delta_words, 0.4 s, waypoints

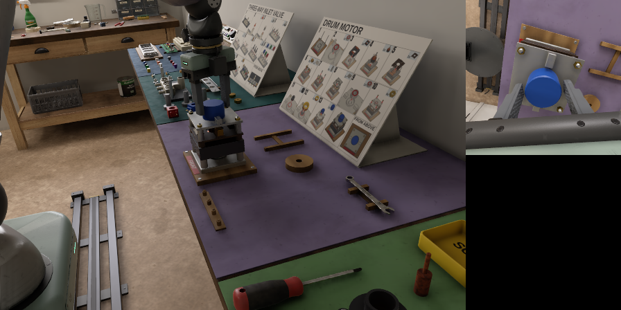R -65 292 810, 0 100 0, 79 0 61, 60. Camera 442, -3 46 89, 100 7 0

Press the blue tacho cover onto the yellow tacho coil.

R left 1 up 22 near 1 open 40
